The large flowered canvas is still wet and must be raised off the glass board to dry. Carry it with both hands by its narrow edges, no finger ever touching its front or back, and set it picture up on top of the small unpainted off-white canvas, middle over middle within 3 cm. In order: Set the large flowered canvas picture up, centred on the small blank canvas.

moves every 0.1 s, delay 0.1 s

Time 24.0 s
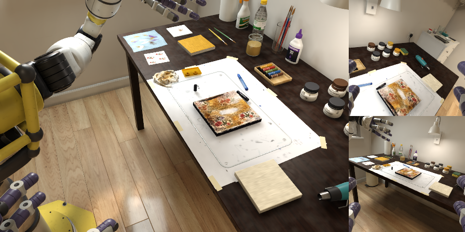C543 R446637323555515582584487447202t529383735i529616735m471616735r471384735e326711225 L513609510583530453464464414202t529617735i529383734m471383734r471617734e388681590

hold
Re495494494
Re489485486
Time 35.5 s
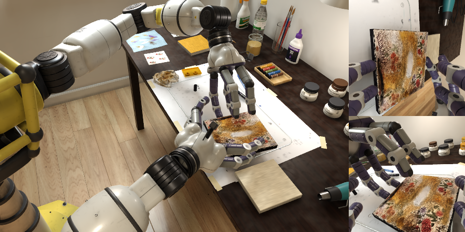C543 R543673420558525577574524437198t529388735i529612735m471615733r471389734e400669286 L553673440519572433520431431124t529574735i529424734m471424734r471574735e457647576

Rm500478506 Li500509500
Rm500479506 Lm500508501
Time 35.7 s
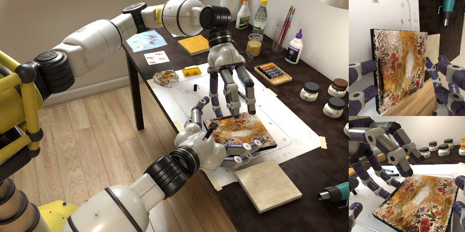C543 R543673420558525577574524437198t529388735i529612735m471612734r471389734e400669286 L553673440519572433520431431123t529574735i529426734m471425734r471574735e457647576

hold
hold
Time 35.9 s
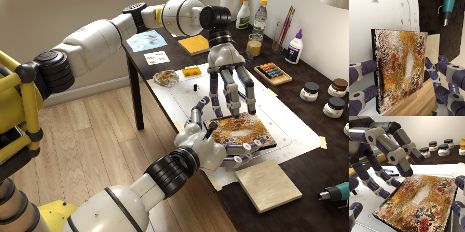C543 R543673420558525577574524437198t529388735i529612735m471611735r471389734e400669286 L553673440519572433520431431122t529574735i529426734m471426734r471574735e457647576

R498498502 L501499494
R500497498 L503498490
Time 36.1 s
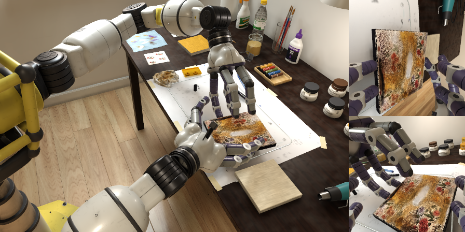C543 R543673420558525577574524437198t529388735i529612735m471609735r471389734e400669286 L553673439519572433520430431122t529574735i529427734m471426734r471574735e457647576

R503496492m500484504e499505501 L505496483i500506501
R505495487502498501500e499506501 L507495478
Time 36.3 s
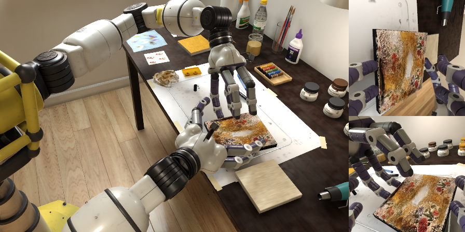C543 R544672418558525577574524437198t529388735i529612735m471608736r471389734e400669285 L553672437519572433520430431121t529574735i529428734m471426735r471574735e458647575

R508494480m500486503e498507500 L510495472i500505501
R510494473501498501500m500487503e499507500 L512495465i500504500
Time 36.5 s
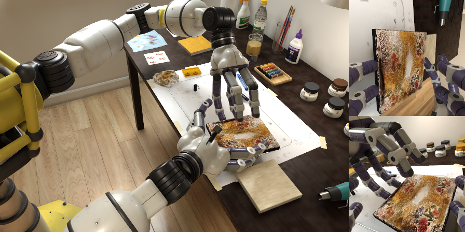C543 R546670412558525577574524437198t529388735i529612735m471607736r471389734e400669284 L555671431519572433520430431121t529574735i529428735m471427735r471574735e464646571

R513494466501498502500m500488503e499505500 L515495458
R516495461501499502500m500490503e500503501 L516495453498499499500i500503500m500505501
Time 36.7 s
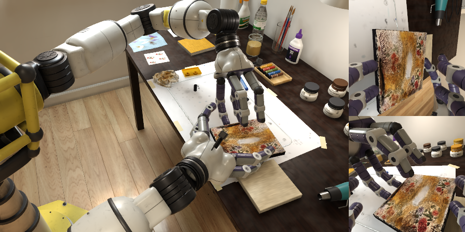C543 R549670407558526577574524437198t529388735i529612735m471607736r471389734e400669283 L558670426518572433520431431121t529574735i529428735m471427735r471574735e468645569

R517497458501499502500e501502502 L518497451
R517500460500499502500m500491502e501499503 L517500452m500504500
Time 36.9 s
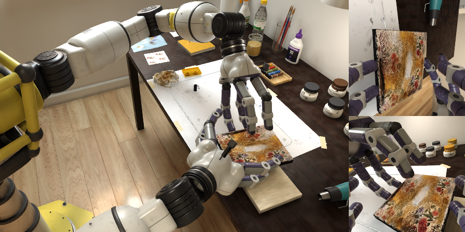C543 R552669397558527577573525437198t529388735i529612735m471607736r471389734e399669283 L561669415518572433520431431121t529574735i529427735m471427735r471574735e475645563

R515501464m500491502e502498503 L516502457i500502500
R513501468m500492502 L513502462
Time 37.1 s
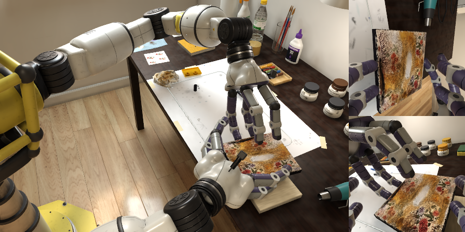C543 R557669386557529577573525437198t529388735i529612735m471608735r471389734e400668283 L566670404518572433520431431121t529574735i529427735m471427735r471574735e486644552

R510504476m500492502 L510503471
R508506483501500501500m500493502 L509506477i500502500m500503500
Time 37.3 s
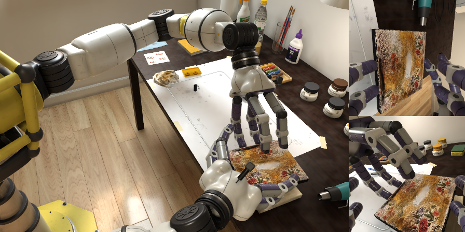C543 R559670379556528577574525437198t529388735i529612735m471608735r471389734e400668284 L568670397518572433520431431122t529574735i529427735m471427735r471574735e490643548

R505506490m500494502 L506506485
R502504495m500494502 L503504490i500501500
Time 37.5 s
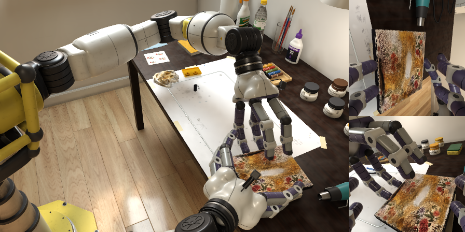C543 R561671377556529577573526437198t529388735i529612735m471609735r471389734e400668284 L569672395519572433520431431122t529574735i529427735m471427735r471574735e491644546

R500503500m500494502 Lm500503500
hold
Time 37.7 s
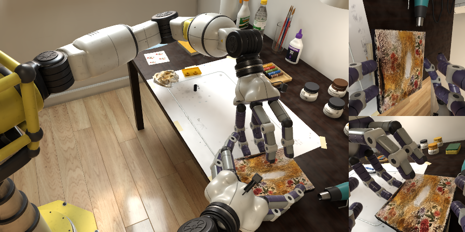C543 R561672375557529577573526437198t529388735i529612735m471610735r471389734e400668285 L570672393519572433520430431122t529574735i529426735m471427735r471574735e492644545

R499500503m500494502 Lm500502500
hold
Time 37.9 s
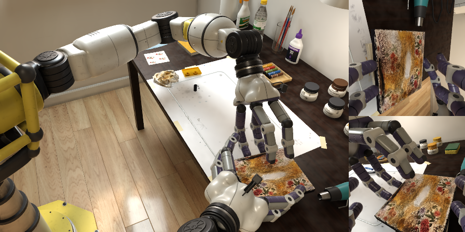C543 R561672376557529577573526437198t529388735i529612735m471610735r471389734e400668285 L570672393519571433520430431122t529574735i529426735m471426735r471574735e492644545

R499501503 L500501499
R499505503m500494502 L500505499i500501500
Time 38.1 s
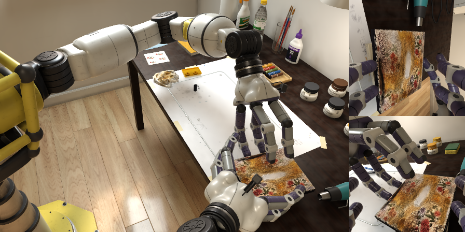C543 R561672375557529577573526436198t529388735i529612735m471611735r471389734e400668284 L570672393519571432520430432123t529574735i529426735m471426735r471574735e492644545

R499510503 L500510499
R499513503 L501513500
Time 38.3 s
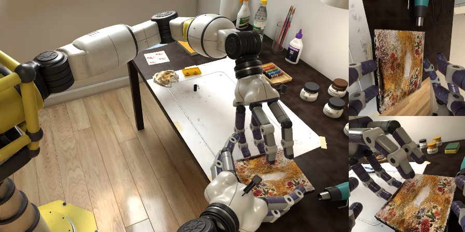C543 R561674376557529577573526436198t529388735i529612735m471611735r471389734e400669285 L570674393519571433520430432123t529574735i529425735m471426734r471574735e491644546

R499513503 L501513500m500502500
R499509502m500494501 L500510499
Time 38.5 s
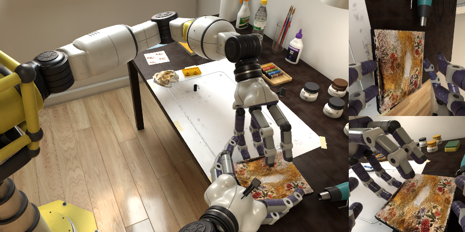C543 R561677376557529577573526437198t529388735i529612735m471611735r471389734e400671285 L570677393520571432520430432123t529574735i529425735m471426734r471574735e491645546

R499507502 L500507499
R499504501 L500504501
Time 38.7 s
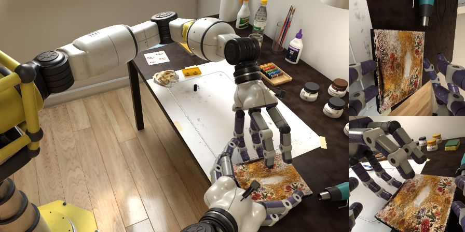C543 R561678375557529577573526437198t529388735i529612735m471611734r471389734e399672285 L570679393520571432520430432123t529574735i529425735m471425734r471574735e491645546

R500502499 L499501503
R501501495m500495502 L498501507
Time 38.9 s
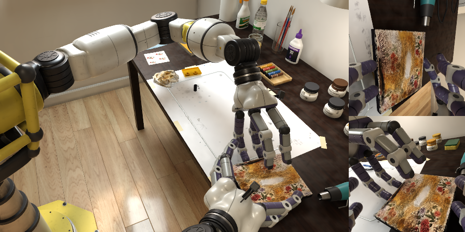C543 R561679375557528577573526437198t529388735i529612735m471610734r471389734e399673285 L570679393520571432520430432123t529574735i529426735m471426734r471574735e491645547

R503500491 L497500511
R503499488500500500500m500498501 L496499514i500499500m500500501
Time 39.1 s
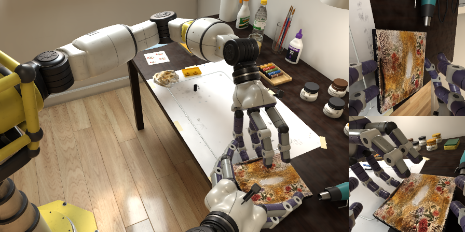C543 R562679373556528578573526437198t529388735i529612735m471607736r471389734e400672286 L569679396520571432520429432122t529574735i529427735m471427734r471574735e489645549

R503498488m500503499 L496498513m500499500
R504496487m500505498 L497497512m500498500
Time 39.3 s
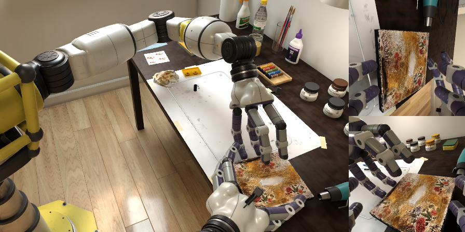C543 R562679371557528577573526437198t529388735i529612735m471606736r471389734e400672286 L568679398520570432520429432122t529574735i529426735m471427735r471574735e488645550

R503493489e501490498 L497493511
R499487490 L494487510
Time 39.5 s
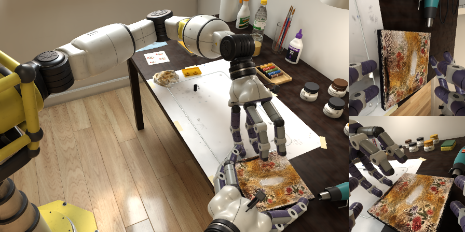C543 R563677368556528578573526437198t529388735i529612735m471610735r471389734e400670285 L567678401520570432520429432123t529574735i529426735m471426735r471574735e485645553

R494482492 L490481509
R488475491m500501500 L484476512
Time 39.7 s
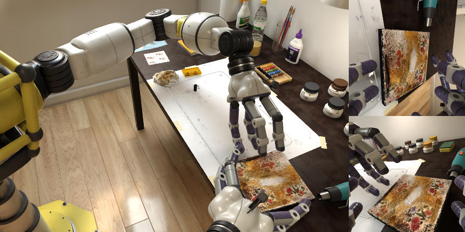C543 R562673366557528577573526437198t529388735i529612735m471611734r471389734e399668283 L565674403520570432520429433123t529574735i529426735m471426735r471574735e484645555

R482470490 L479471515
R477468488 L474468517
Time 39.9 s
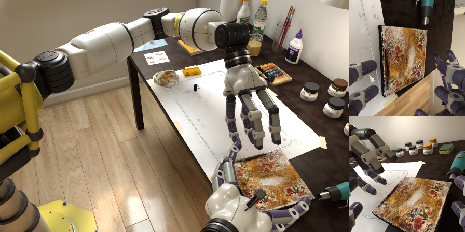C543 R559667364557529577572526436198t529388735i529612735m471612734r471389734e397667276 L561668406521570432520429433123t529574735i529426735m471426735r471574735e481644557

R475469489e487490469 L473468517
R477474490e489491474 L476474514
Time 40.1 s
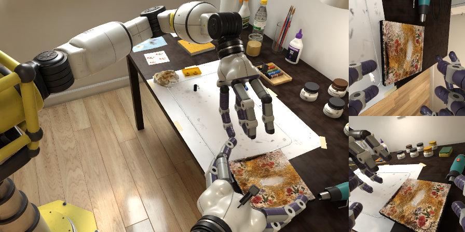C543 R555662362558529576572526436198t529388735i529612735m471612734r471389734e395666273 L557662409521570432520429433123t529574735i529426735m471426735r471574735e479644559

R481478492e491492481 L480479512
R487486495 L486486508
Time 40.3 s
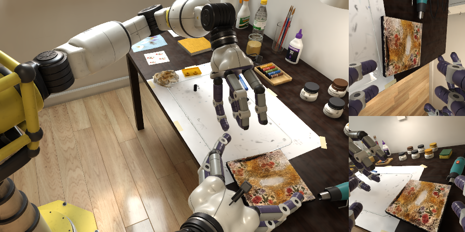C543 R549656360558529576572526435198t529388735i529612735m471612734r471389734e391663263 L551656413521570432520429433123t529574735i529426735m471426735r471574735e476644562

R492491497 L491492505
R496496499 L495497502
